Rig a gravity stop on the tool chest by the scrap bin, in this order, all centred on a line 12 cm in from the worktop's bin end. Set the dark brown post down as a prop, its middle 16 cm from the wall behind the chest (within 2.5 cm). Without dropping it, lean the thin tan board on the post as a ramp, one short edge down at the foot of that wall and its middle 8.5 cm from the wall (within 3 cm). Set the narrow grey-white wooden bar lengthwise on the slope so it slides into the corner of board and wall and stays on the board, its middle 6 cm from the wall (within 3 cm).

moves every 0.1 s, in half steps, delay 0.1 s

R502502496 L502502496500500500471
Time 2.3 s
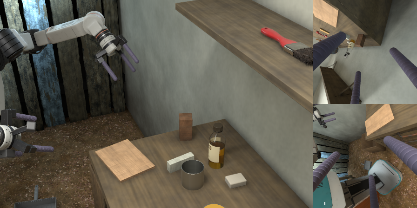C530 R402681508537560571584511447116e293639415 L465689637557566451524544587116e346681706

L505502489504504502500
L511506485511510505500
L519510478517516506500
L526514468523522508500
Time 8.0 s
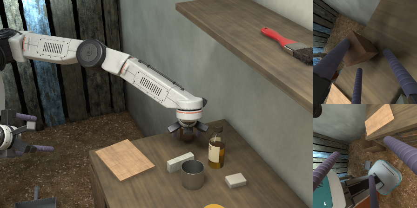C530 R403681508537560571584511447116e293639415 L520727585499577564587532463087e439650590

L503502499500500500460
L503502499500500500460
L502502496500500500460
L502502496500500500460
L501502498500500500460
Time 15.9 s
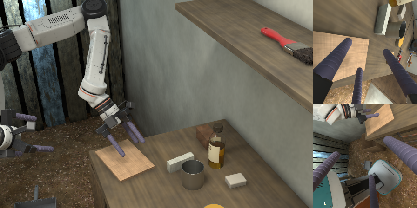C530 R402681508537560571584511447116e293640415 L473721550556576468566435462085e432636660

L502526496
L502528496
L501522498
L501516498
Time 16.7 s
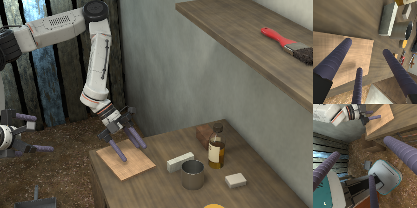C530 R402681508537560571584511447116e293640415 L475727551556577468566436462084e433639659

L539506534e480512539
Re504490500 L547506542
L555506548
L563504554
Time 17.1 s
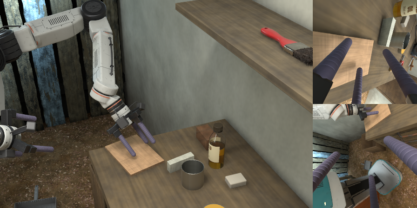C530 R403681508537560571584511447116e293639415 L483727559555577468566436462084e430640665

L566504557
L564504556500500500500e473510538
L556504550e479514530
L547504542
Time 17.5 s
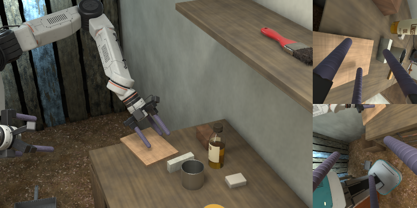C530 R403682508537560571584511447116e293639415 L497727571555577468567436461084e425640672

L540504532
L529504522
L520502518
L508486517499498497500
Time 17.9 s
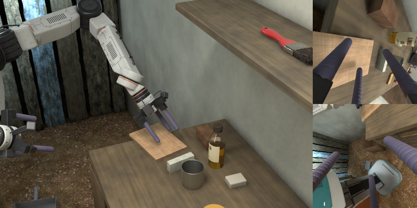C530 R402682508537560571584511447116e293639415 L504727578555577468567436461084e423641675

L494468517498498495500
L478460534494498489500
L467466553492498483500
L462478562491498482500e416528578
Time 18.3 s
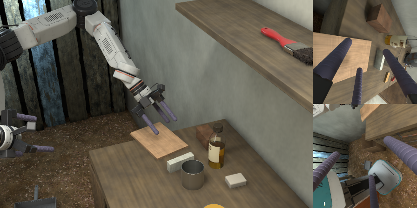C530 R403682508537560571584511447116e293639415 L501721585560572466563431464085e417641682

L463488560489498482500e410534571
L464498558490498480500
L463508560489496477500
L463514560487496476500
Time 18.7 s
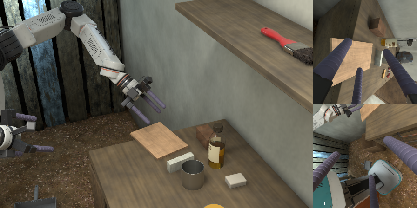C530 R403681508537560571584511447116e293639415 L493718599571559462552420471085e398649698

L468522556489496477500e393564541
L473530549490496478500e401568529
L476532542490498480500e402576516
L481538535490498480500e404586506
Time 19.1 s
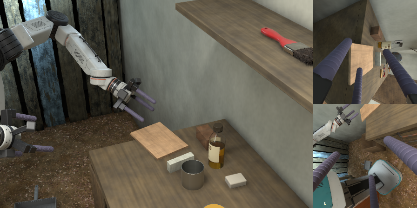C530 R402681508537560571584511447116e293639415 L485723612581543460538410480085e377662707

L486540526491498481500e413592493
L489540519492498483500e415596483
L502538505493498486500e436596472
L516534490494498489500e465588466
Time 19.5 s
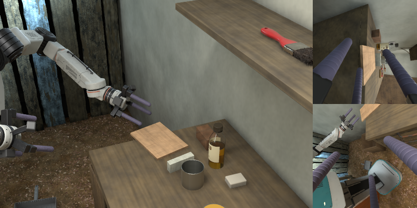C530 R402681508537560571584511447116e293639415 L482731618586529459526404487085e359681706

L516520485e483556475
L508510493499500497500e490522489
Le492502498
hold
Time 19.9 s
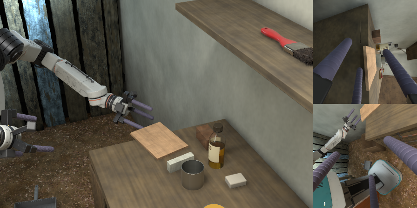C530 R403681508537560571584511447116e293639415 L485735616588524459521403490085e356693700

hold
hold
Le506486507
Le512476512
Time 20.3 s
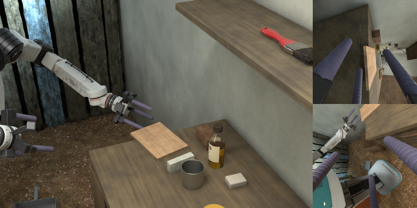C530 R403681508537560571584511447116e293639415 L485735616588524459521403490085e356693701

Le513476510
Le514478509
Le514476509
Le514476509
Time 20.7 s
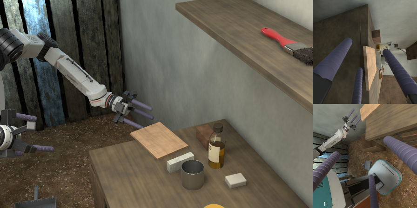C530 R403682508537560571584511447116e293639415 L485735616588524459521403490085e360687703

Le516474508
Le518470508
Le519470507
Le522468506
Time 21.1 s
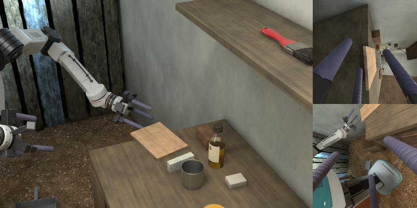C530 R403681508537560571584511447116e293639415 L484735616588524459521403490085e366680705

Le524466505
Le527464504
Le528464502
Le529464500
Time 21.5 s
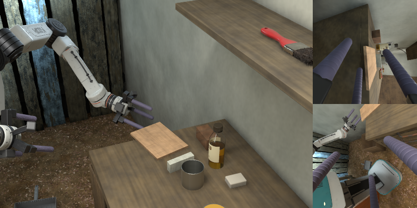C530 R403682508537560571584511447116e293639415 L484735616588524459522403490085e373672706

Le527466499
Le529468496
Le521474497
Le514480498
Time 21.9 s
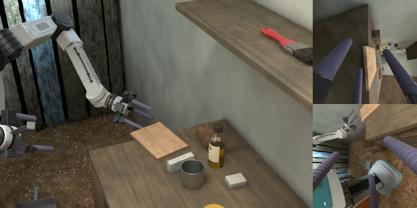C530 R403681508537560571584511447116e293639415 L484735616588524458521403490085e381663705

Le510488498
L502502496e507490499
Le504494500
hold
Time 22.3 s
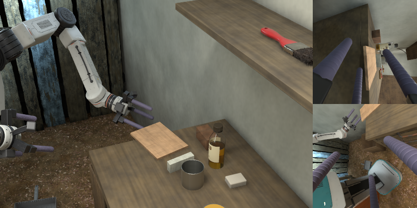C530 R403681508537560571584511447116e293639415 L485735616588524459522403490085e385658704

Le499500502
hold
hold
Le496500505
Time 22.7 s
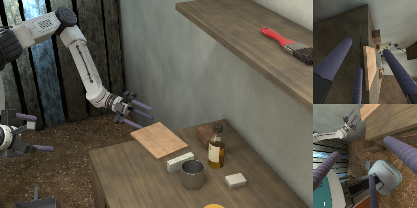C530 R403681508537560571584511447116e293639415 L485735616588524459521403489085e387657704

hold
hold
hold
Le497500503
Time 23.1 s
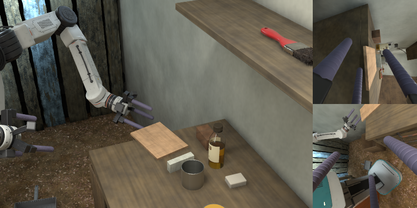C530 R403681508537560571584511447116e293639415 L485735616588524459521403489085e387657703

hold
hold
hold
hold
Le497500503
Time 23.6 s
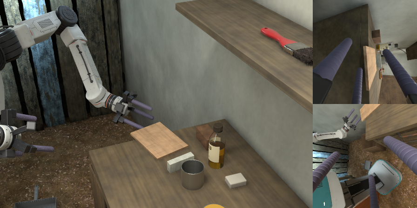C530 R403681508537560571584511447116e293639415 L485735616588524459522403489085e387656703

hold
hold
hold
L502502496500500500467
L503502493496502494500
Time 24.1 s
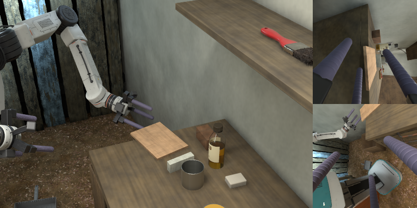C530 R403681508537560571584511447116e293639415 L485735616588524459521403490085e388656703

L508502488492504485500
L516504481489508477500
L522504473488510474500e586494447
L529504461490508480500e582504443
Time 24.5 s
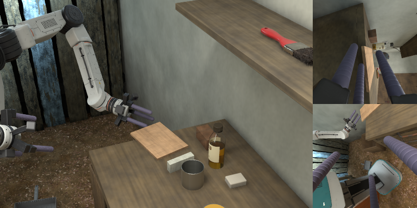C530 R402681508537560571584511447116e293639415 L486735614588512455511401494052e398654698

L536506455492504488500e570510444
L533504458
L523502469
L514500484
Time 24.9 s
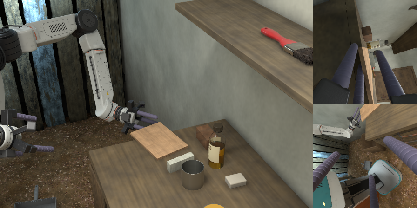C530 R403681508537560571584511447116e293639415 L493736606587500450500400500052e414655686

hold
hold
hold
L501502498500500500460
L501502498500500500460
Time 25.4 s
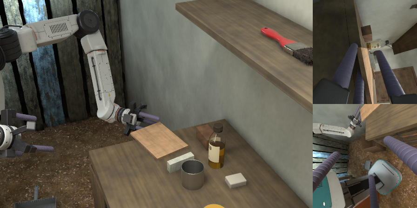C530 R402681508537560571584511447116e293639415 L495736604587500451501400500052e416655684

L502502496500500500460
L502502496500500500460
L501502498500500500481
L501500498
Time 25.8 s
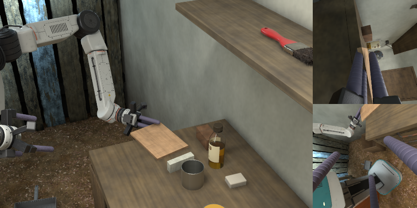C530 R403681508537560571584511447116e293639415 L495736604587500451500400500018e416655684

L502488496500498500500
L502464496
L508442493500490500500
L513430486500478500500
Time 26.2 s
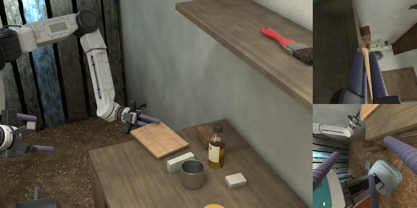C530 R403682508537560571584511447116e293639415 L495732604588501452501400500018e414653686

L520430481502470501500
L523442480504466502500
L526456481504466502500
L527468484505466504500
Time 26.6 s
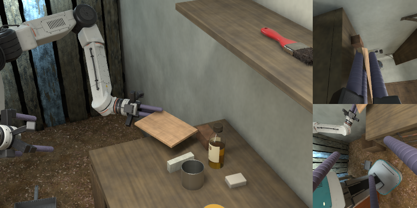C530 R402681508537560571584511447116e293639415 L498719602595502468502400498018e414650686

L527474484504466506500
L527480484503464508500
L529484485505464509500
L531488486505466509500
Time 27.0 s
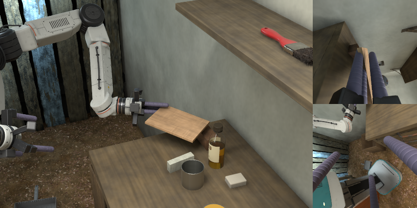C530 R403681508537560571584511447116e293639415 L504712598600508498508400495018e425646674

L530490487503466508500
L530492487502466510500
L530496487502466510500e529498438
L530498487500466509500
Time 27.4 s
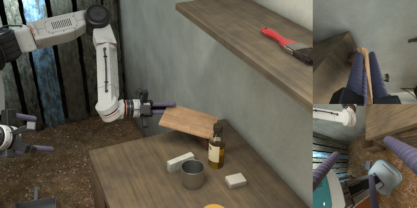C530 R403681508537560571584511447116e293639415 L511709596596515524517402495018e434642657

L530500487499468511500
L531498486499468511500
L530500487498468510500
L531504486497468512500
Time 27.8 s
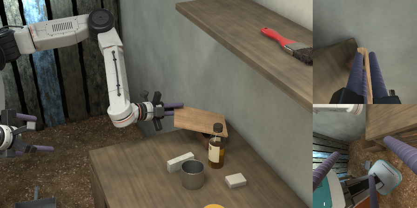C530 R403681508537560571584511447116e293639415 L517709594585523548526404500018e440642641

L531508486497468512500
L532510488496470509500
L531518490497476507500
L529526496497484505500
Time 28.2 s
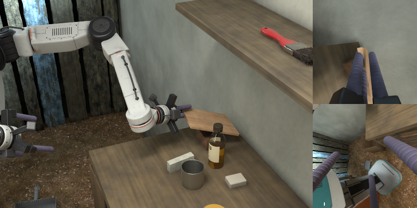C530 R403681508537560571584511447116e293639415 L524710592567531567534406510018e443645626

L521524498499490502500
hold
hold
hold
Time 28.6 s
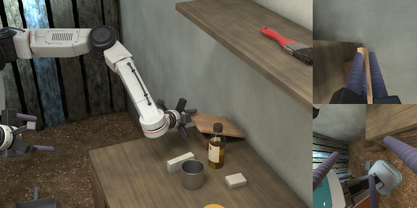C530 R403682508537560571584511447116e293639415 L528714592560534573536408514018e443650618

hold
hold
L512514499
L517524501499500497500
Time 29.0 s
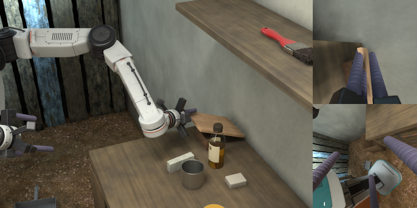C530 R403681508537560571584511447116e293639415 L528714592560534572535407514018e443650619

L517528501
L513522500
L509518500
L507512499
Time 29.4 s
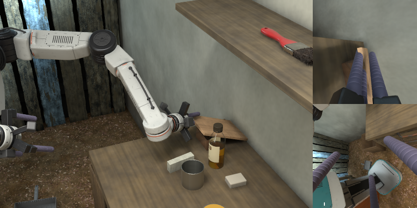C530 R403681508537560571584511447116e293639415 L532719592560534572535407514018e443654617

L504508500
hold
hold
L503504497
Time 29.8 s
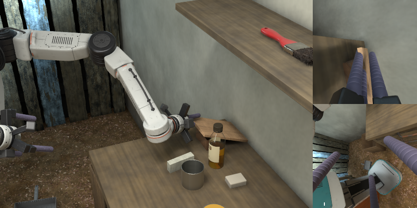C530 R402681508537560571584511447116e293639415 L532720592561534572535407514018e443655617

hold
hold
hold
L503504499500500500536
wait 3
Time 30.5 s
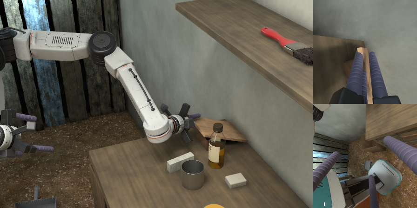C530 R402681508537560571584511447116e293639415 L532720592561534572535407514018e443655617

hold
hold
L499500497
L491496487
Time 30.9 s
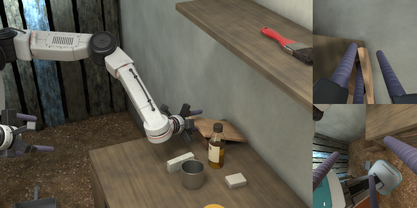C530 R403681508537560571584511447116e293639415 L532720592561534572535407514054e443655617

L479490470
L465480451501502503500
L453470434503504508500
L453466430504510515500
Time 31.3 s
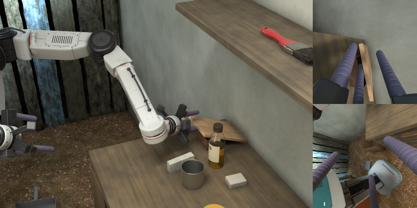C530 R403681508537560571584511447116e293639415 L528718587561534572535407514054e443652614

L459464431505516522500
L469468439507520528500
L476476447509520528500
L481484451508522526500e500486504
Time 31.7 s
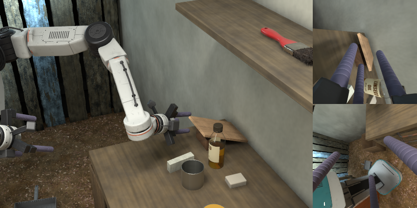C530 R402681508537560571584511447116e293639415 L518710572563541566550414505054e443643611

L482490450508522526500
L481496451508522526500
L482500452509524524500
L482504452509524524500
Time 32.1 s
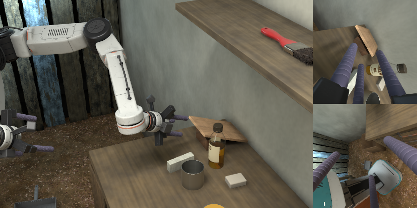C530 R403681508537560571584511447116e293639415 L513707562565550558566425490054e442639610

L482506454509524524500
L482510454509524524500
L482514454509524524500
L484514453509526524500
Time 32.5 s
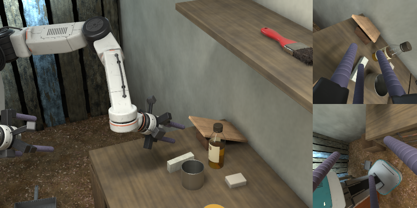C530 R403681508537560571584511447116e293639415 L509708552565558549575440472054e442638608

L484516453510526522500
L486522458509526519500
L491526463509524519500
L499534473508520517500
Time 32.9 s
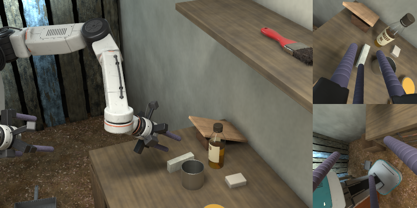C530 R403681508537560571584511447116e293639415 L505711542564565541576455453054e442638605

L508540484504514511500
L509532491502508505500e503522508
Le502512510
hold
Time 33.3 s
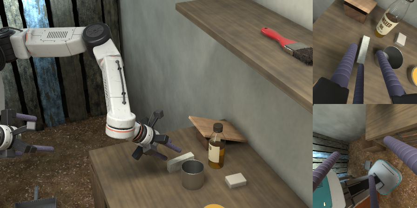C530 R403681508537560571584511447116e293638415 L506718539562569537574464443054e442643604

L501502498
hold
L508516502
L518536508499502502500
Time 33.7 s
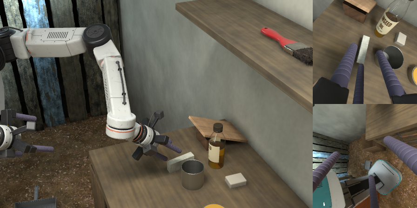C530 R402681508537560571584511447116e293638415 L506718539562569537574464443054e442643604

L525550514
L526552514
L522546510
L517534506501500498500
